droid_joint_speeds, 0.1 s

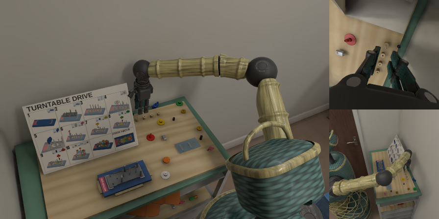R joints 118 16 61 85 -60 -74 -36, 806 40 104, -1 0 -100, 100 5 -1, 30. Torso joints 483. Camera -80 359 1059, 63 -32 -71, -37 -92 8

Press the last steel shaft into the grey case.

[0.00, 0.01, 0.00, 0.00, 0.00, 0.00, -0.01, 0.73, -0.001]
